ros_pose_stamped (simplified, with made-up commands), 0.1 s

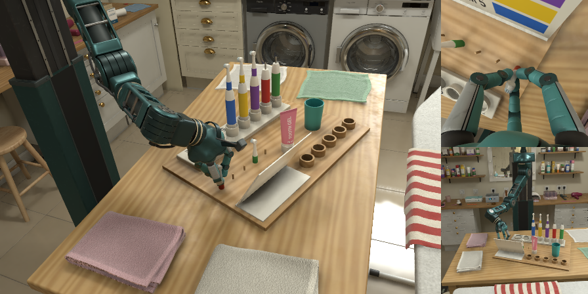R 558 -222 55, 14 22 -97, -53 -81 -26, 5, tips 0 -11 152, 10 6 152, -8 5 152. Base. Camera 840 -862 635, -32 75 -58, 94 34 -8
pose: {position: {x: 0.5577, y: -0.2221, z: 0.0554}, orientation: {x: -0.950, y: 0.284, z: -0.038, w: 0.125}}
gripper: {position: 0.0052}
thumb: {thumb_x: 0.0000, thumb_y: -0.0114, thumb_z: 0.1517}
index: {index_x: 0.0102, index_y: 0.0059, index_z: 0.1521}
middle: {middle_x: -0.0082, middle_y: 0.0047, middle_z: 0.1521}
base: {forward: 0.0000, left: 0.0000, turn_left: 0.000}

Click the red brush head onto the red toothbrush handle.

pose: {position: {x: 0.5588, y: -0.2218, z: 0.0684}, orientation: {x: -0.953, y: 0.284, z: -0.031, w: 0.099}}
gripper: {position: 0.0000}
thumb: {thumb_x: 0.0000, thumb_y: 0.0016, thumb_z: 0.1447}
index: {index_x: -0.0078, index_y: -0.0046, index_z: 0.1402}
middle: {middle_x: 0.0103, middle_y: -0.0062, middle_z: 0.1393}
base: {forward: -0.0002, left: 0.0000, turn_left: 0.000}
